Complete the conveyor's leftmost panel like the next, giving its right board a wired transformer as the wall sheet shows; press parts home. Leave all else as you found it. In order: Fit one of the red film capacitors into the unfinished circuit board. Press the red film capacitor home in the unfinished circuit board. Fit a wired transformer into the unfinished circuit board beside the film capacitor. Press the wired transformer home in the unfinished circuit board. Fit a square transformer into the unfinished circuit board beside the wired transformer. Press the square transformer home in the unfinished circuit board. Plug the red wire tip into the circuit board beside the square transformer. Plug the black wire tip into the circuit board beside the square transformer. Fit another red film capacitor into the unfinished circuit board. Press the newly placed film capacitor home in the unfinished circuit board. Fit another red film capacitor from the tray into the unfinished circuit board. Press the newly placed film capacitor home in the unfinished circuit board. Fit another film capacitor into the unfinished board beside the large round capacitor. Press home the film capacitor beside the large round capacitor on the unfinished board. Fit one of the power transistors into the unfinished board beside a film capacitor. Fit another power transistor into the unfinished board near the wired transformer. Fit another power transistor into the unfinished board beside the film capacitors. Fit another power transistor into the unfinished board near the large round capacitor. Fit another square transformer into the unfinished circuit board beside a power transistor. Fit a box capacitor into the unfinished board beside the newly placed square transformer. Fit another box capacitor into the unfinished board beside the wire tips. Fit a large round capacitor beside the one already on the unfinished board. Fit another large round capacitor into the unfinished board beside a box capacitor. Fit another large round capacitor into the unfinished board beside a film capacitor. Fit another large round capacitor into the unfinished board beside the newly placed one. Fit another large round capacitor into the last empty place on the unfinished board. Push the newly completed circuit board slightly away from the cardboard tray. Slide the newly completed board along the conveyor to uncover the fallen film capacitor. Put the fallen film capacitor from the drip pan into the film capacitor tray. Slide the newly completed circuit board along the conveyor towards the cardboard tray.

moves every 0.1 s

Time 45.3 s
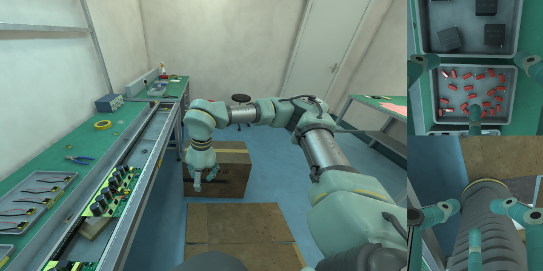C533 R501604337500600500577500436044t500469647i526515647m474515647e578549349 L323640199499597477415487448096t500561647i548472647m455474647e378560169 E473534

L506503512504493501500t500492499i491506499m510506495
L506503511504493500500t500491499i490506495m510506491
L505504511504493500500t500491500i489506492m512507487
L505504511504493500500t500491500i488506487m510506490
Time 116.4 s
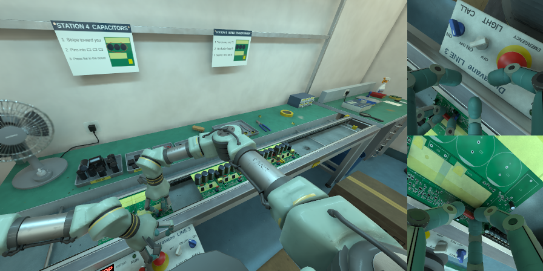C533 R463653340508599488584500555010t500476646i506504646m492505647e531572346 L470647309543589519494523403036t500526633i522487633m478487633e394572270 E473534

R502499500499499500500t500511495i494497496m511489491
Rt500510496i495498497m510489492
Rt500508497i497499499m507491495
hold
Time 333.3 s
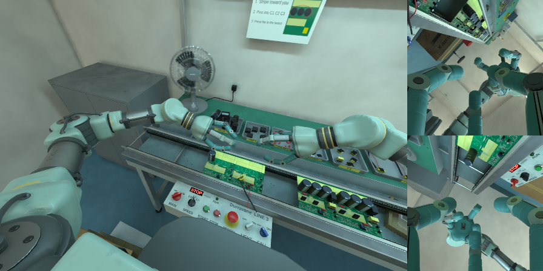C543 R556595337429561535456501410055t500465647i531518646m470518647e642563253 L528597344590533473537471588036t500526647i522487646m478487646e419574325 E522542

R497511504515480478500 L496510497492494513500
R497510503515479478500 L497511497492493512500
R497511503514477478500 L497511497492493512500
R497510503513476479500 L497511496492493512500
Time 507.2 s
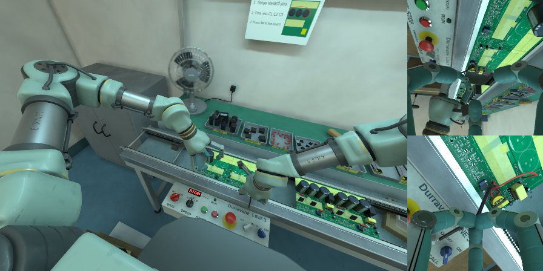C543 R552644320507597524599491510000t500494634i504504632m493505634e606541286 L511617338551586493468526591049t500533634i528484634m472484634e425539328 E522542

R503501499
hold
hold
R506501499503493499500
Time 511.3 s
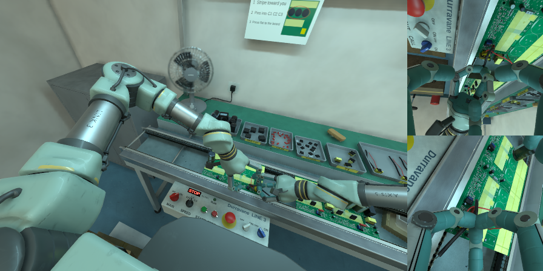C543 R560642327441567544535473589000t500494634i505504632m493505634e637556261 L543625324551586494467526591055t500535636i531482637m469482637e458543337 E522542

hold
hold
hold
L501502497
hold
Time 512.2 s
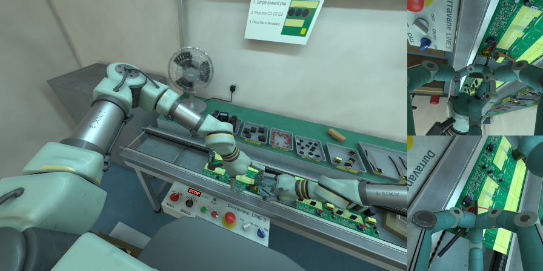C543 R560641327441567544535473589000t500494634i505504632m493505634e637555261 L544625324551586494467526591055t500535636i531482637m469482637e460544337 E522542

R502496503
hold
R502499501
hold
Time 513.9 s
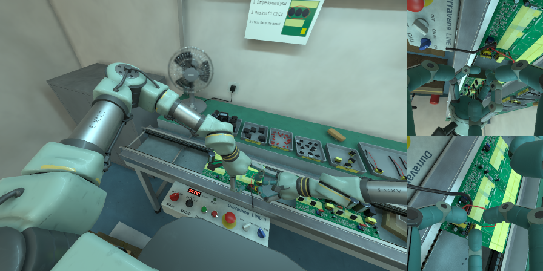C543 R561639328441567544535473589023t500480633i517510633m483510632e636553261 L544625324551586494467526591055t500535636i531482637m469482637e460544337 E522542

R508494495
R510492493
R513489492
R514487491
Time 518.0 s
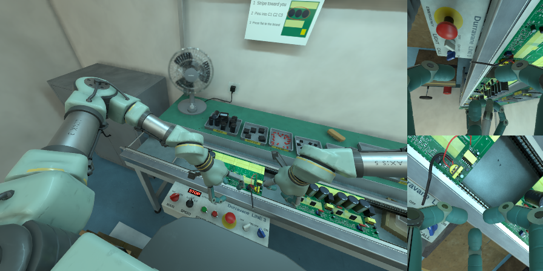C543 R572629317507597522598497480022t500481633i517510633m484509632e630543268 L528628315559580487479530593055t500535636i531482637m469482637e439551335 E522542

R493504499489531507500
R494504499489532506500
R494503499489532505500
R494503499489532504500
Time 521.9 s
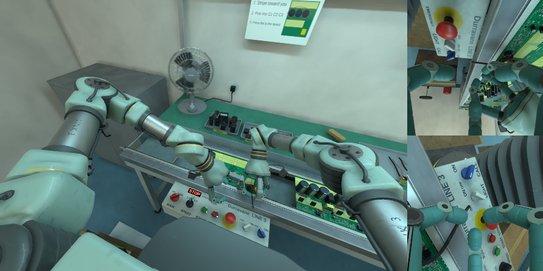C543 R553641313490569428409464478022t500481633i517510633m484509632e589570293 L528628315559580487479530593055t500535636i531482637m469482637e439551335 E522542

R502514493
R502514493
R502514493501500501500
R501513493
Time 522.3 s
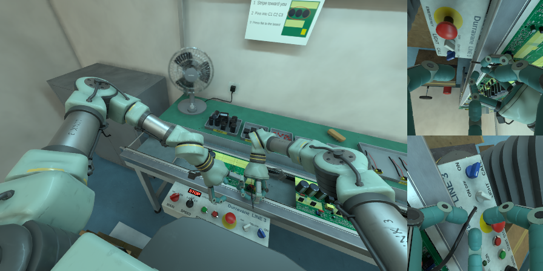C543 R553646313490569429409464478022t500481633i517510633m484509632e588574292 L528628315559580487479530593055t500535636i531482637m469482637e439551335 E522542

R502511493
R501509494
R502506494
hold
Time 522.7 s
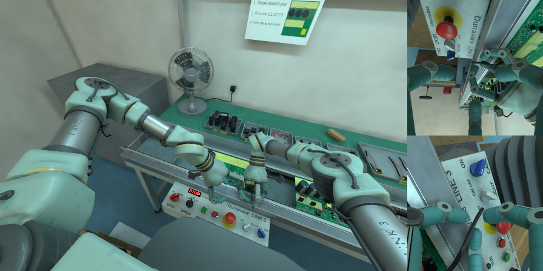C543 R552650312489569429410463478022t500481633i517510633m484509632e587576292 L528628315559580487479530593055t500535636i531482637m469482637e439551335 E522542

hold
Rt500504500i496498500m503498500
Rt500505500i495497500m504498500
Rm504498500
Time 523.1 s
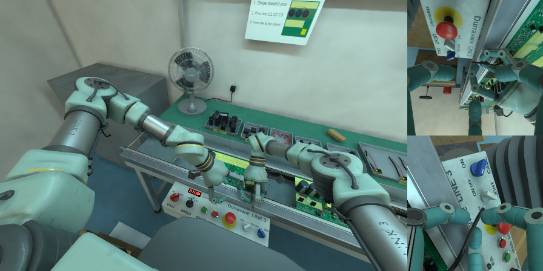C543 R553650312489570429410463478015t500485633i513508633m486508632e587576292 L528628315559580487479530593055t500535636i531482637m469482637e439551335 E522542

Rt500504500i495497500m504498500
Rt500504500i495497500m504498500
Rt500504500i495497500m504498500
Rt500505500i495497499m504498500
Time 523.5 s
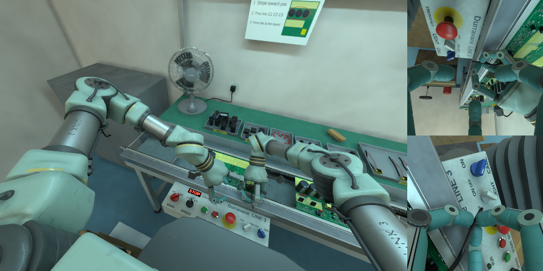C543 R553650312489570429410464478005t500489633i508505633m490506633e587576292 L528628315559580487479530593055t500535636i531482637m469482637e439551335 E522542

Rt500505500i495497499m504497500
Rt500505500i495497499m504497500
Rt500501499i494496499m505497499
Ri494496498m501498498
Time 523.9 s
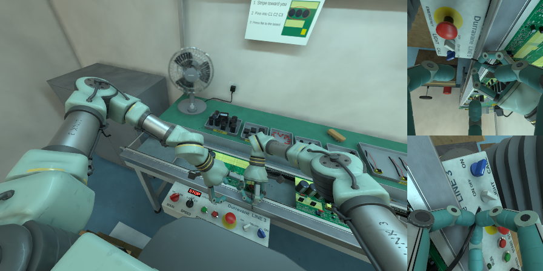C543 R553650312489570429410464478002t500490635i506504635m492505634e587576292 L528628315559580487479530593055t500535636i531482637m469482637e439551335 E522542

Rt500503498i497497497m503498498
Rt500514490i485491485m515491487
Rt500522482i475486471m525486473
Rt500527474i470482458m530482461
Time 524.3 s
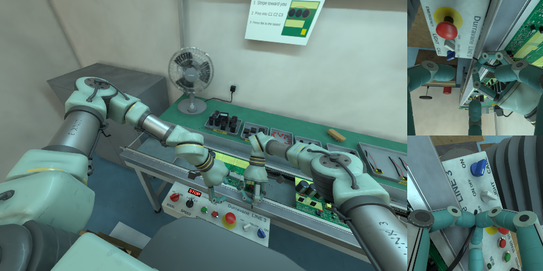C543 R553650312489570429410464478000t500492633i505504634m493505632e587576292 L528628315559580487479530593055t500535636i531482637m469482637e439551335 E522542

Rt500526475m529482462
Rt500525477i471482461m529482464
hold
hold
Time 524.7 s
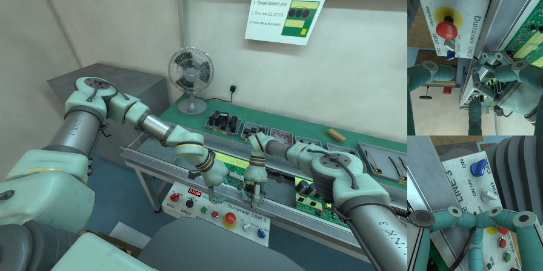C543 R553650312489570429410463478000t500493632i505504633m494505632e587576292 L528628315559580487479530593055t500535636i531482637m469482637e439551335 E522542

hold
hold
R503497495502497499500
R504493497505494498500
R506489499510490498500
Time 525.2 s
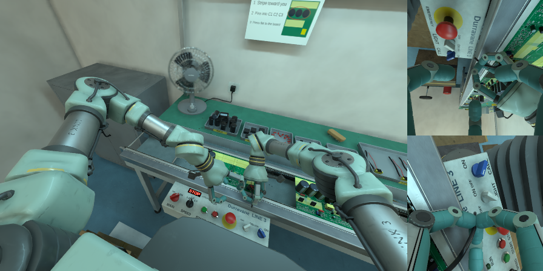C543 R553648313492572431410465474000t500493632i505504633m494505632e588574292 L528628315559580487479530593055t500535636i531482637m469482637e439551334 E522542

R507489500513487498500
R508491502514485499500
R508494503514483499500
R508496504514483500500
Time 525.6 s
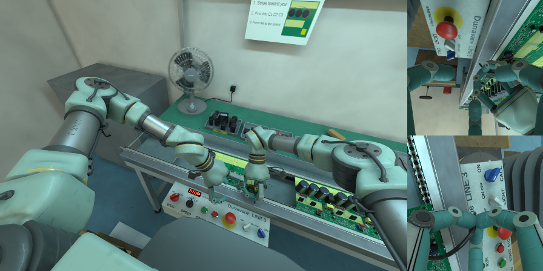C543 R555645315505582444416473453000t500493632i505504633m494505632e594566292 L528628315559580487479530593055t500535636i531482637m469482637e439551335 E522542

R507496504513482500500
R508496504513482501500
R508498504512482502500
R509498505512482503500
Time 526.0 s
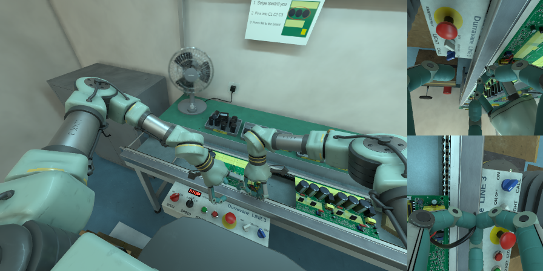C543 R558644318515591461430481431000t500493632i505504633m494505632e599560290 L528628315559580487479530593055t500535636i531482637m469482637e439551335 E522542

R509499505511481503500
R509499505511481503500
R508500505510481504500
R508501505509481504500
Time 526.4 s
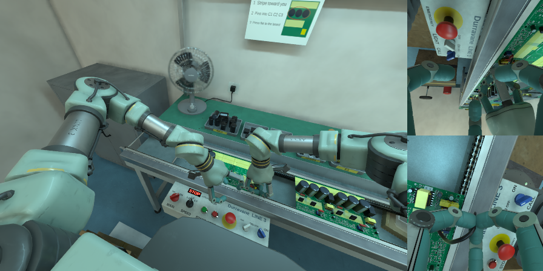C543 R561643321518596478450489414000t500493632i505504633m494505632e604557288 L528628315559580487479530593055t500535636i531482637m469482637e439551335 E522542

R509501505509480505500
R509501505508480504500
R509501506508480504500
R509501507506480505500
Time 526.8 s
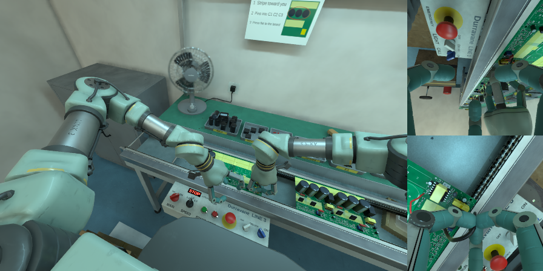C543 R563643324517598492473497404000t500493632i505504633m494505632e610555285 L528628315559580487479530593055t500535636i531482637m469482637e439551335 E522542

R509501508505479505500
R510501508505479505500
R509501508505480504500
R507501505503487503500
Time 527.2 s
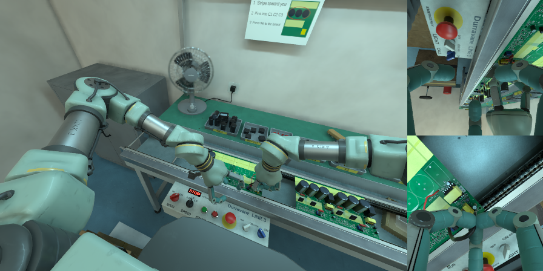C543 R565643327512599501497502400000t500493632i505505633m494505632e615555282 L528628315559580487479530593055t500535636i531482637m469482637e439551335 E522542

hold
hold
R501501499501500500500
hold
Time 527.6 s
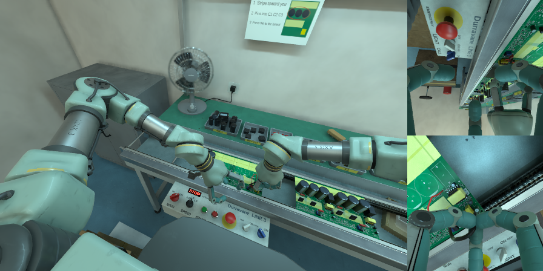C543 R566643328510599504505504400000t500493632i505505633m494505632e616555281 L528628315559580487479530593055t500535636i531482637m469482637e439551335 E522542

hold
R504501500500496500500 L504501504503508501500e477489493
R505501502500492500500 L507499514505514501500e480489493
R507501503500490501500 L509497522507518500500e482487494
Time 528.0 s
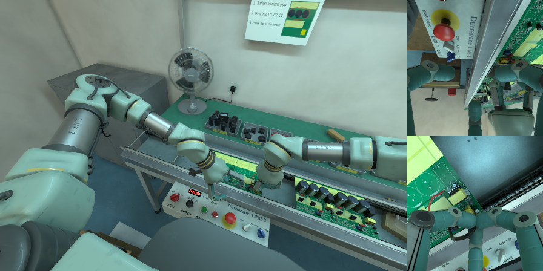C543 R567643329509599505510504401000t500493632i505505633m494505632e616555281 L529627318558580485486527595055t500535636i531482637m469482637e441549335 E522542

R507502503500490501500 L510497522507519499500e481495494
R507499504500490500500 L510494523508520498500e480501495
R505501504500489500500 L510496522508520498500e479512496
R505500504501489500500 L509495522508520498500e479516497
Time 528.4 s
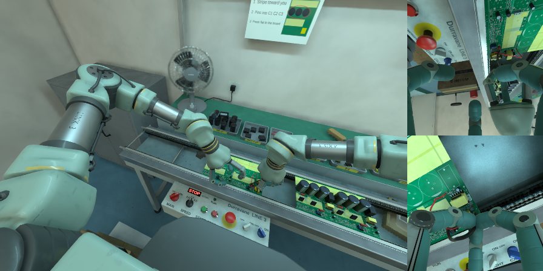C543 R568643331508599506523504403000t500493632i505505633m494505632e617554281 L531625328555581479511518598055t500535636i531482637m469482637e444544335 E522542

R505501504501489501500 L508496522508520498500
R506502503500490500500 L508496522508521498500
R506502504500490500500 L510497521507521497500
R505502504500490500500 L513500521508520497500
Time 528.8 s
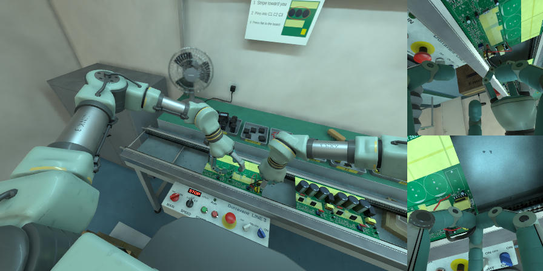C543 R569643332507600507534504406000t500493632i505505633m494505632e617554280 L533624336551582474533509594055t500535636i531482637m469482637e448548336 E522542

R505501504500489501500 L516503520508520498500
R505501504500489501500 L519507519509520499500
R505501504501490500500 L522509518509520499500
R505502504501490500500 L523510518509520499500
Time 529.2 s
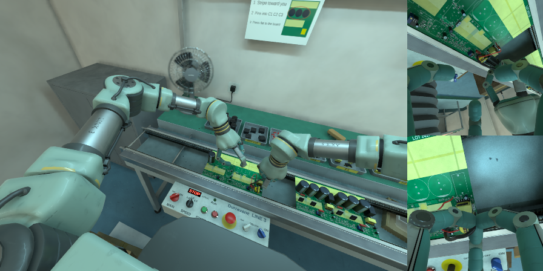C543 R570643334505600508548505412000t500493632i505505633m494505632e618554280 L540625345545584469559498581055t500535636i531482637m469482637e458552338 E522542

R504502504500490500500 L523509518509520498500
R504502505500489500500 L522510518508520498500
R504502505500490500500 L522510519508520498500
R504503505500492500500 L522510519508520498500
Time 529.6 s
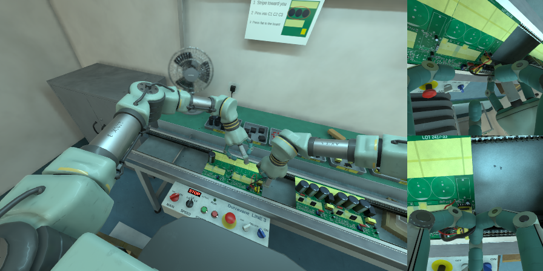C543 R571644337504599509559505420000t500493632i505505633m494505632e617554280 L547629352539586467577489562055t500535636i531482637m469482637e472556337 E522542

R503503504500494501500 L522509518508520498500
R503503503500495501500 L518508514506517498500
R503503502 L514506510504513499500
R502502501500498500500 L508504506503507499500
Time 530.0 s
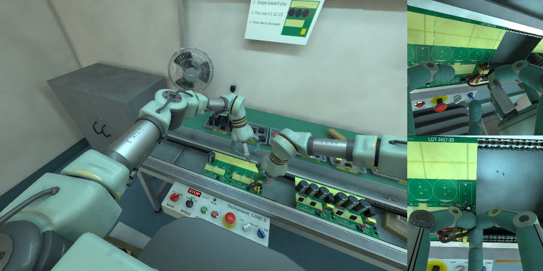C543 R571645338503600509565505424000t500493632i505505633m494505632e616555280 L554632358534587465589483543055t500535636i531482637m469482637e487560334 E522542

hold
hold
R502501499
hold
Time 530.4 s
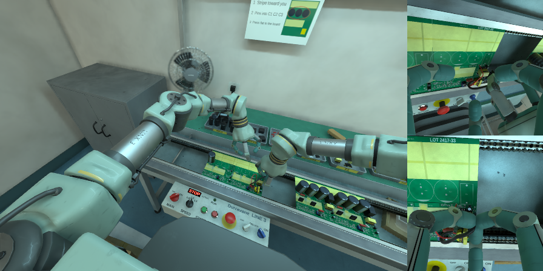C543 R571645339503600509565505424000t500493632i505505633m494505632e616555281 L555632359533588466590482540055t500535636i531482637m469482637e489561334 E522542

hold
R503503499501500501500
R503505499501500503500
R503507499500500504500
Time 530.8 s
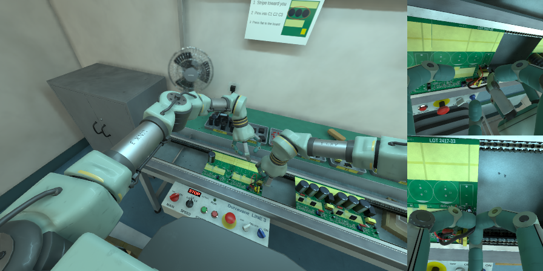C543 R571646339501600510565507425000t500493632i505505633m494505632e617556280 L555632359533588466590482540055t500535636i531482637m469482637e489561334 E522542

R503507499500500504500
R503507499500500504500
R502506498500500504500
hold
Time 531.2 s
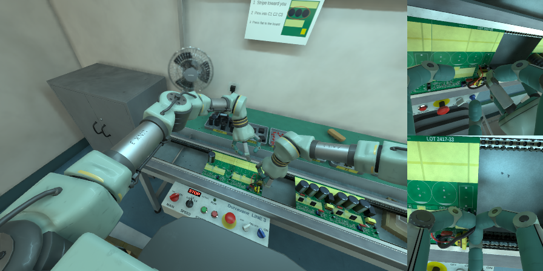C543 R572648339496599509565510424000t500493632i505505633m494505632e618559279 L555632359533588466590482540055t500535636i531482637m469482637e489561334 E522542

hold
hold
R500502499499500498500
R499502499498500496500
R498503499498500496500
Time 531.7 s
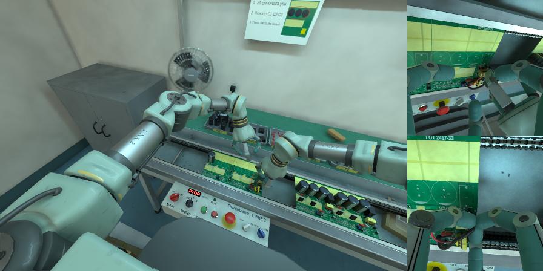C543 R571648339498600508565508424000t500493632i505505633m494505632e617559280 L554632359533588466590482540055t500535636i531482637m469482637e489561334 E522542

R500503498
hold
R502503497
hold
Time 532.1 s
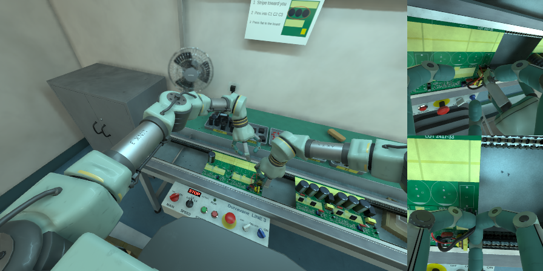C543 R571649338500600507565506424000t500493632i505505633m494505632e616559281 L555632359533588466590482540055t500535636i531482637m469482637e489561334 E522542

R502502500
R502502501
R502502501
hold
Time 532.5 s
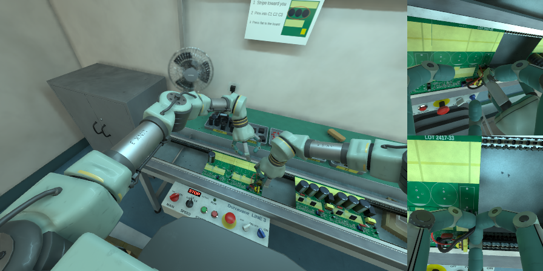C543 R571649339500600507565506424000t500493632i505505633m494505632e616559281 L555632359533588466590482540055t500535636i531482637m469482637e489561334 E522542

hold
hold
R502501497
R501501497
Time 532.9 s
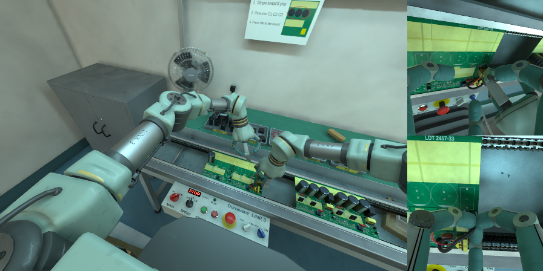C543 R571649339500600507565506424000t500493632i505505633m494505632e616559281 L555632359533588466590482540055t500535636i531482637m469482637e489561334 E522542

R501501496
hold
hold
R502502499
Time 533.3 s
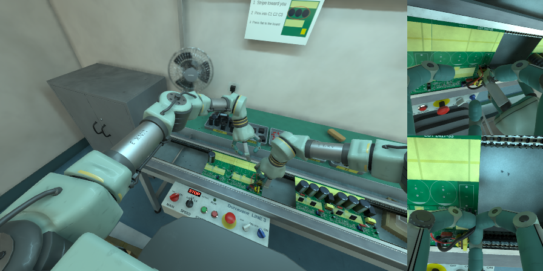C543 R571649338500600507565506424000t500493632i505505633m494505632e616559281 L555632359533588466590482540055t500535636i531482637m469482637e489561334 E522542

R502502500
R502502501
R502501501
hold
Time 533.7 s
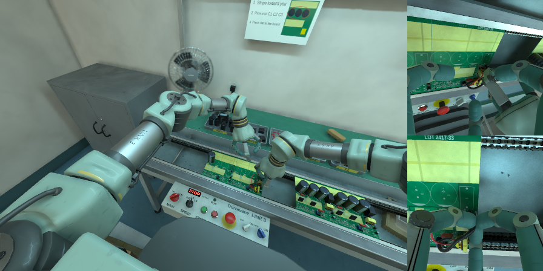C543 R571649339500600507565506424000t500493632i505505633m494505632e616559281 L555632359533588466590482540055t500535636i531482637m469482637e489561334 E522542

hold
R502501498
R502501497
R501501497
